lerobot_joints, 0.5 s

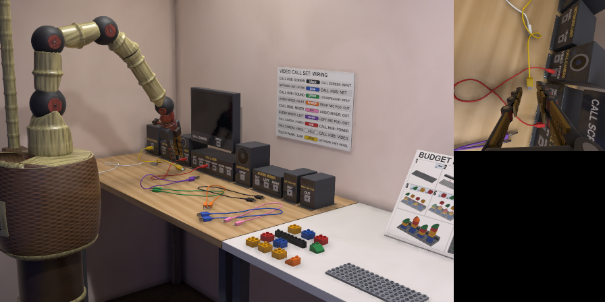R joints 1 4 66 75 56 19 23, 662 58 885, 41 25 -88, 87 19 46, 34. Torso joints 248. Base. Camera -859 -1937 1451, 66 72 -21, 74 -68 0
{"j1.pos": 1.4, "j2.pos": 3.6, "j3.pos": 65.9, "j4.pos": 74.7, "j5.pos": 55.7, "j6.pos": 18.7, "j7.pos": 23.4, "grip.pos": 26, "t1.pos": 248.3, "forward.pos": 0.0, "left.pos": 0.0, "turn_left.pos": 0.0}

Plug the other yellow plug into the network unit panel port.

{"j1.pos": 2.3, "j2.pos": -1.8, "j3.pos": 79.7, "j4.pos": 65.8, "j5.pos": 69.8, "j6.pos": 19.5, "j7.pos": 10.3, "grip.pos": 26, "t1.pos": 248.4, "forward.pos": 0.0, "left.pos": 0.0, "turn_left.pos": 0.0}
